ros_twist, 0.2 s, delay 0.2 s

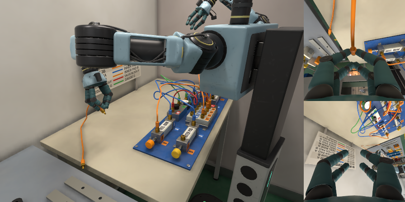R 398 -229 461, 32 56 -77, -87 50 0, 26, tips 19 -21 131, 19 21 131, -19 21 131, -19 -21 131. L 366 388 191, -40 0 -92, 1 -100 0, 7, tips 19 9 129, 19 -14 131, -19 -6 130, -19 3 130. Base. Camera -229 712 495, 65 -64 -40, -71 -71 -2

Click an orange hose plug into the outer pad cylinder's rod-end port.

right_twist: {linear: {x: 0.001, y: 0.002, z: 0.000}, angular: {x: 0.00, y: 0.00, z: 0.00}}
right_gripper: {position: 0.026}
right_thumb: {thumb_x: 0.000, thumb_y: 0.000, thumb_z: 0.000}
right_index: {index_x: 0.000, index_y: 0.000, index_z: 0.000}
right_middle: {middle_x: 0.000, middle_y: 0.000, middle_z: 0.000}
right_ring: {ring_x: 0.000, ring_y: 0.000, ring_z: 0.000}
left_twist: {linear: {x: 0.001, y: 0.002, z: -0.001}, angular: {x: 0.00, y: 0.00, z: 0.00}}
left_gripper: {position: 0.000}
left_thumb: {thumb_x: 0.000, thumb_y: 0.000, thumb_z: 0.000}
left_index: {index_x: 0.000, index_y: -0.001, index_z: -0.005}
left_middle: {middle_x: 0.000, middle_y: 0.000, middle_z: 0.000}
left_ring: {ring_x: 0.000, ring_y: 0.000, ring_z: 0.000}
cmd_vel: {linear: {x: -0.003, y: -0.002}, angular: {z: 0.00}}
